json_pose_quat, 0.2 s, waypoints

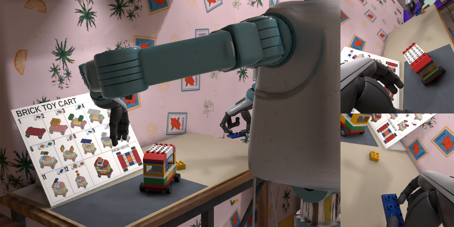R 436 -249 101, 0 0 -100, 88 48 0, 15, tips 17 26 107, 17 67 108, 6 45 63. L 460 280 208, 0 1 -100, -50 86 0, 42, tips 15 -18 124, 24 -76 126, 6 -75 126. Base. Camera -529 1146 585, 66 -72 -23, -74 -67 -2
{"right": {"position": [0.436, -0.249, 0.101], "rotation": [0.001, -0.510, -0.860, 0.001], "gripper": 0.015, "thumb": [0.017, 0.026, 0.107], "index": [0.017, 0.067, 0.108], "middle": [0.006, 0.045, 0.063]}, "left": {"position": [0.460, 0.280, 0.208], "rotation": [0.001, -0.260, 0.966, 0.002], "gripper": 0.042, "thumb": [0.015, -0.018, 0.124], "index": [0.024, -0.076, 0.126], "middle": [0.006, -0.075, 0.126]}, "base": [0.000, 0.000, 0.000]}

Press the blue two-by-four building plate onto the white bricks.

{"right": {"position": [0.442, -0.199, 0.140], "rotation": [0.001, -0.567, -0.824, 0.001], "gripper": 0.000, "thumb": [0.019, 0.045, 0.099], "index": [0.021, 0.050, 0.099]}, "left": {"position": [0.461, 0.279, 0.208], "rotation": [0.001, -0.257, 0.966, 0.002], "gripper": 0.043, "middle": [0.006, -0.076, 0.126]}}
